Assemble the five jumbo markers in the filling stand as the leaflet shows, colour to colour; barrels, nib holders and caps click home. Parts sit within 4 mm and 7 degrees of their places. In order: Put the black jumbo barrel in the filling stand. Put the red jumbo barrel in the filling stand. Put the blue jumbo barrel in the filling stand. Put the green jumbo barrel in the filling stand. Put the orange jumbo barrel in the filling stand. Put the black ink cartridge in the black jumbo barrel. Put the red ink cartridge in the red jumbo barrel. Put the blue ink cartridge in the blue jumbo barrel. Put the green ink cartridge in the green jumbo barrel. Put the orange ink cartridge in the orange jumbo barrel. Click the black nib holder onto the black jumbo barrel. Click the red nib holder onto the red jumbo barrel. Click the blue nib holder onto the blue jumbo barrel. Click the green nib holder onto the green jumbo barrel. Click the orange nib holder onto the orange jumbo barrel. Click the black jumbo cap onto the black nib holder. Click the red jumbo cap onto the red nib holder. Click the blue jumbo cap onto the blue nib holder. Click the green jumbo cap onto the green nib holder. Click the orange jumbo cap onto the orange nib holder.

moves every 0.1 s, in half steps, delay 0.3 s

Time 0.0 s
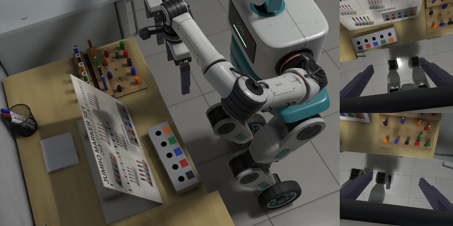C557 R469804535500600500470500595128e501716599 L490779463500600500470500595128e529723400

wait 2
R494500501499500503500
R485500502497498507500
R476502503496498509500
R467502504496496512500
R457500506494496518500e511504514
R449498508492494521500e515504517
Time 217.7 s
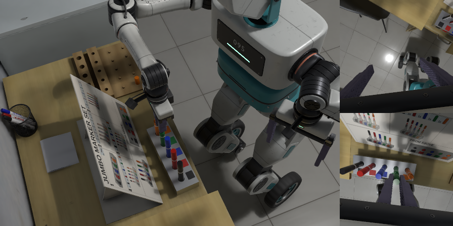C557 R474816439499600500460499592017e447754508 L566779394500600500416500554128e631747378

R498524501
R499526503
hold
hold
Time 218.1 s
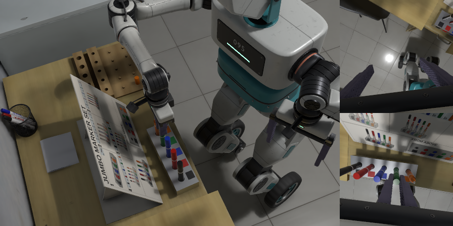C557 R474820438499600500460500592017e447757508 L567779394499600500416500554128e631747378

R499514503
R500506500
R500500500
R500496500
hold
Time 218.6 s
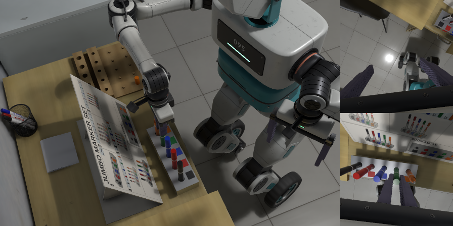C557 R474820439499600500460500592017e447757508 L566779394500600500416500554128e631747378

hold
R500496500500500500517
hold
hold
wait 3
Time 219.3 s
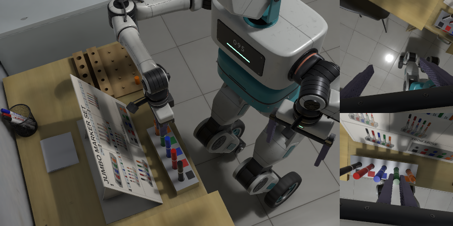C557 R474820439500600500460500592017e447757508 L566779394500600500416500554128e631747378

R500494500
R500482500
R498458504
R496432509
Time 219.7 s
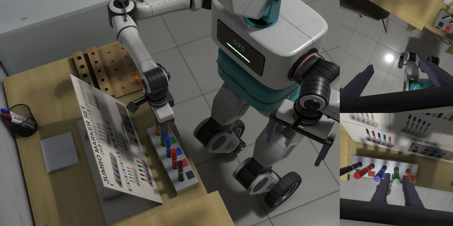C557 R474819439500600500460500592034e447756508 L566779394500600500416500554128e631747378

R489432528
R478456560
R471490583502502499500e476494583
R467522591
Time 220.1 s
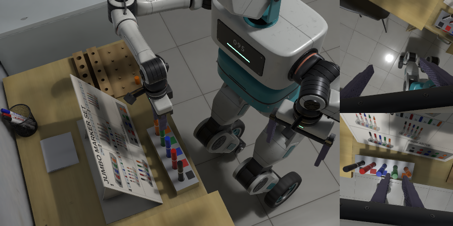C557 R473808440499600500460500592034e447752509 L566779394500600500416500554128e631747378

R467542591502502499500
R467550591
R467550591500502500500
R468548590
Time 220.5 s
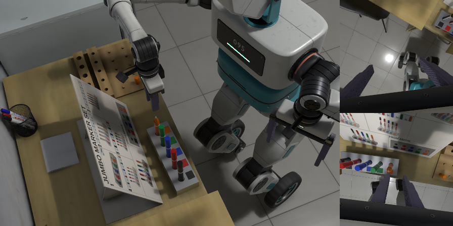C557 R467808458500600500461500592034e443751526 L566779394499600500416499554128e631747378

R468548590502502499500
R467548591
R467548591502502499500
R467548591500504500500
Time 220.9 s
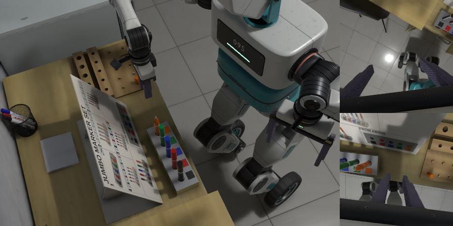C557 R460819479500600499462501593034e442758549 L566779394499600500416499554128e631747378

R468546585501504502500
R471544579
R477538561
R486528539
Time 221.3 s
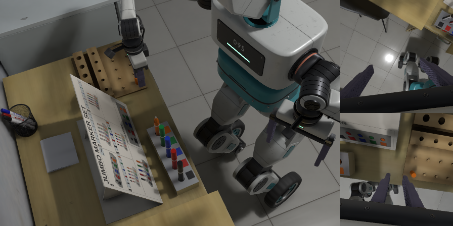C557 R452830499500600499464501593034e449764572 L566779394499600500416499554128e631747378

R493516519
R497506507
hold
R500500500
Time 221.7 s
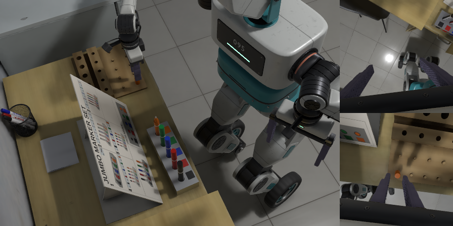C557 R448838511500600500465500594034e457766585 L566779394500600500416500554128e631747378

hold
R500506500
R500516500
R502528499
R502540499
R500538500
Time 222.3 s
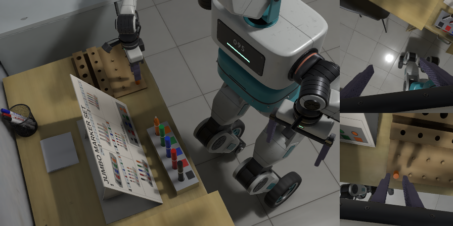C557 R448839511500600500465500594034e457767586 L566779394500600500416500554128e631747378

R500528500
R500518500
hold
hold
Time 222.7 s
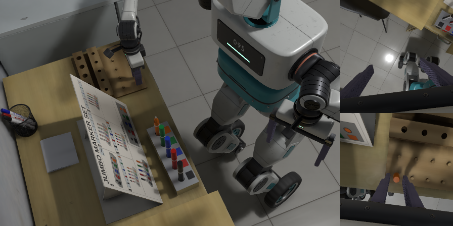C557 R448847511500600500465500594034e457768585 L566779394500600500416500554128e631747378

R500498500500500500466
hold
hold
hold
hold
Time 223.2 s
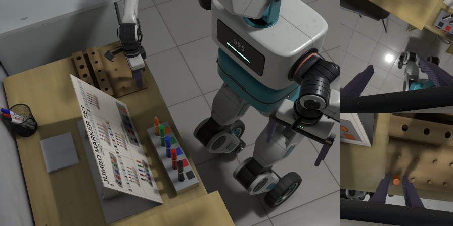C557 R448848511500600500465500594034e457769585 L566779394500600500416500554128e631747378

hold
hold
hold
R500488500
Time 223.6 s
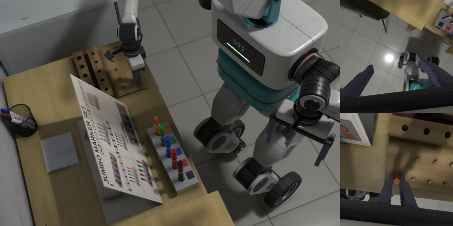C557 R448848511500600500465500594017e457769585 L566779394500600500416500554128e631747378

R501474497
R505454485e492486491
R510440470e481482477
R518436449e466484453
R525442430e460486431
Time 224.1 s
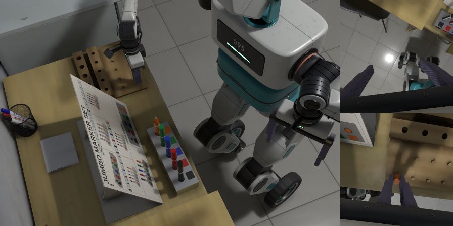C557 R448844511500600500465500594017e457768585 L566779394500600500416500554128e631747378

R528450419499498498500e458486416
R529456414499496498500e461482406
R531456413
R531456413500498500500
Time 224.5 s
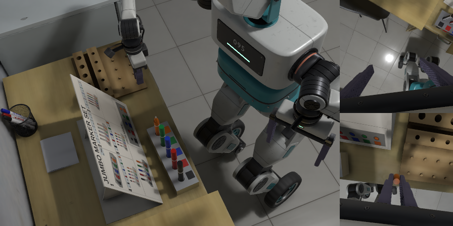C557 R453831498500600500465500594017e450764575 L566779394500600500416500554128e631747378

R529458414
R529458414497498499500
R529458414497496499500
R529458414498496501500e505466410
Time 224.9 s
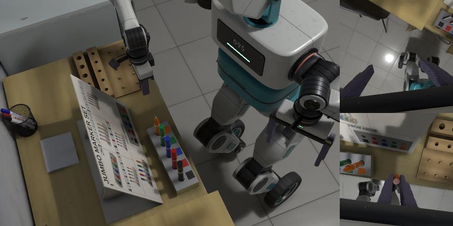C557 R460819476500600501463499593017e441759548 L566779394500600500416500554128e631747378

R529462421e511468415
R524468431
R516482450
R510494470
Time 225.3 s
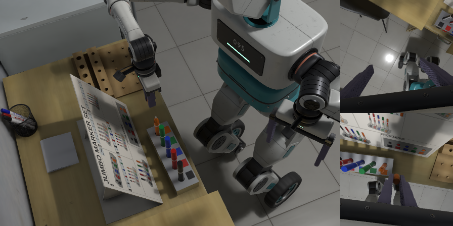C557 R466811459500600501460499592017e442754532 L566779394500600500416500554128e631747378

R504498488
R500500496
hold
hold
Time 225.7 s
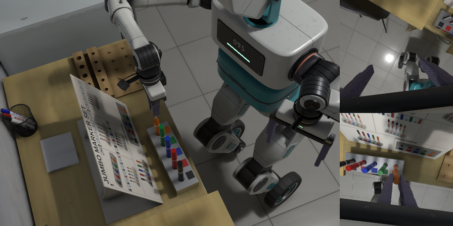C557 R469808450500600500460500592017e444751519 L566779394500600500416500554128e631747378

R501512502
R501522502500498500500
R501524502
R500520500
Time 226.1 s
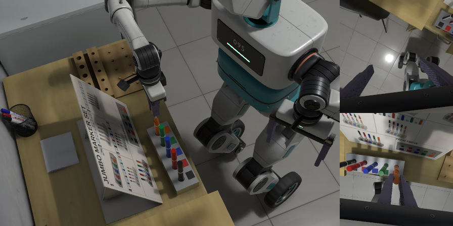C557 R469809449500600500460500592017e444752519 L566779394500600500416500554128e631747378

R500520500
R500522500
R500524500
R500526500
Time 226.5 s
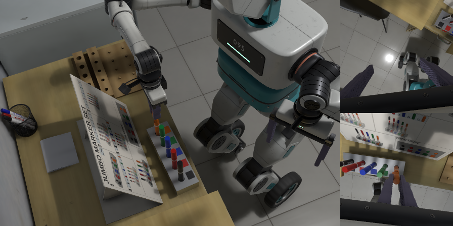C557 R469814450500600500460500591017e443754520 L566779394500600500416500554128e631747378

R500526500
R500526500
R499524503
R499524503
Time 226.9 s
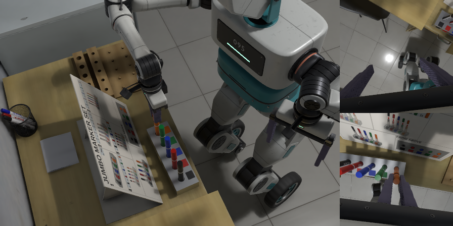C557 R470819450500600500460500592017e443756520 L566779394500600500416500554128e631747378

R499526503
hold
hold
R499516503
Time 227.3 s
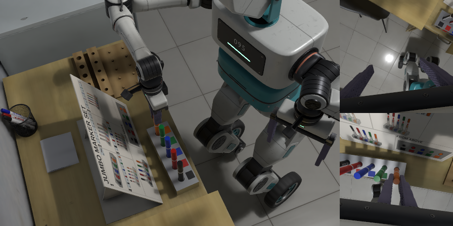C557 R470820449500600499460501592017e443758520 L567779395499600500416500554128e631747378

R500506500
R500500500
R500498500
R500496500
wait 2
